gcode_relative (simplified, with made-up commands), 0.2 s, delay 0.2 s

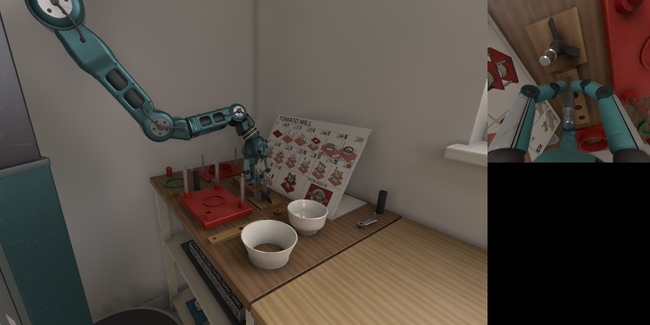R 470 -316 65, 0 0 -100, -18 98 0, 9, tips 0 -13 151, 11 7 152, -10 6 152. Base. Camera -310 -681 420, 84 44 -32, 46 -89 -1

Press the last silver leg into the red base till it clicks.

G91 G1 X-5.2 Y3.6 Z22.1 A0.0 B0.0 C-0.3 S40.0
M100 (middle) -0.1 0.5 1.2
